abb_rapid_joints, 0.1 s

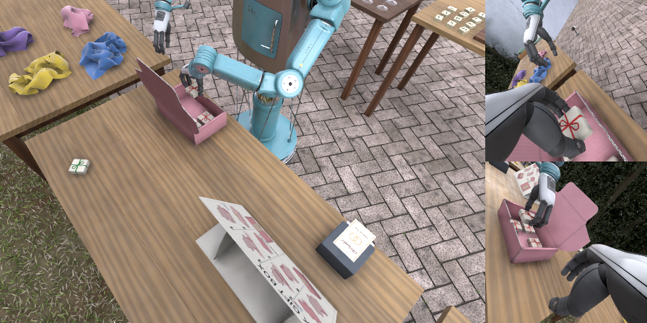R joints 28 82 -41 132 52 -36 26, 417 -269 937, 15 9 -99, 84 52 17, 43, tips 15 18 124, 21 76 125, 4 76 125. L joints 55 12 -52 87 67 -78 -35, 463 -29 903, 0 0 -100, -1 100 0, 49, tips 15 -12 125, 21 -76 125, 4 -77 125. Torso joints 315. Base. Camera 948 681 1669, -42 -36 -83, -71 71 4
T_ROB_R: MoveAbsJ [28.2,82.1,-41.1,131.7,52.2,-36.4,26.2], vmax, fine, tool0;
T_ROB_R: g_MoveTo 43.3;
T_ROB_R: Set_thumb [14.9,17.5,124.2];
T_ROB_R: Set_index [21.3,76.0,125.1];
T_ROB_R: Set_middle [4.0,75.6,125.0];
T_ROB_L: MoveAbsJ [55.4,11.8,-52.1,87.1,66.6,-78.2,-34.8], vmax, fine, tool0;
T_ROB_L: g_MoveTo 49.4;
T_ROB_L: Set_thumb [15.0,-11.7,124.5];
T_ROB_L: Set_index [21.5,-75.7,125.1];
T_ROB_L: Set_middle [3.6,-76.5,124.9];
Set_torso [314.6];
Set_base [0.0,0.0,0.0];

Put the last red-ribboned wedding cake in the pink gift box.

T_ROB_R: MoveAbsJ [28.2,82.1,-41.1,131.8,52.1,-36.5,26.3], vmax, fine, tool0;
T_ROB_R: Set_thumb [14.8,17.2,124.2];
T_ROB_R: Set_index [21.2,76.4,125.1];
T_ROB_R: Set_middle [3.9,75.1,125.1];
T_ROB_L: MoveAbsJ [55.8,6.9,-53.8,78.0,65.9,-75.1,-39.8], vmax, fine, tool0;
T_ROB_L: g_MoveTo 34.6;
T_ROB_L: Set_thumb [15.4,-18.7,124.3];
T_ROB_L: Set_index [21.3,-72.4,124.9];
T_ROB_L: Set_middle [3.7,-73.8,124.3];
